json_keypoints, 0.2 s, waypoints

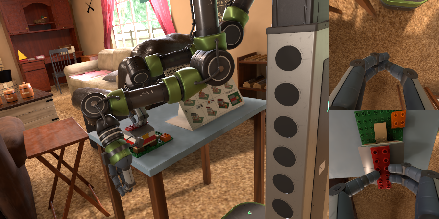R 392 280 103, 0 0 -100, -100 -1 0, 15, tips 0 -16 129, 12 15 130, -12 15 131. L 140 499 50, 0 0 -100, -100 1 0, 0, tips 0 -4 140, 12 1 142, -12 0 143. Base. Camera -386 738 462, 74 -58 -33, -64 -75 -13
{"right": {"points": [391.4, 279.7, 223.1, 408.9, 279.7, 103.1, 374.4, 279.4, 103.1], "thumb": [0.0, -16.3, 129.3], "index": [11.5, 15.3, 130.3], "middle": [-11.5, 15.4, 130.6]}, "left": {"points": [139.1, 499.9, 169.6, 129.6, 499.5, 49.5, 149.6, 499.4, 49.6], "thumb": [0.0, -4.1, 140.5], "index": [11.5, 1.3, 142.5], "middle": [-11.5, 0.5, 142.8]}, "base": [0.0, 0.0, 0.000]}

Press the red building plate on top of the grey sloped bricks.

{"right": {"points": [392.3, 280.9, 221.1, 401.6, 280.7, 101.1, 381.6, 280.5, 101.2], "thumb": [0.0, -9.2, 125.3], "index": [11.5, 10.3, 127.5], "middle": [-11.5, 9.4, 127.6]}, "left": {"points": [138.9, 499.8, 169.5, 129.4, 499.6, 49.5, 149.4, 499.4, 49.6], "thumb": [0.0, -24.1, 126.3], "index": [11.5, 16.3, 134.1], "middle": [-11.5, 16.6, 133.7]}, "base": [0.2, 0.0, 0.000]}
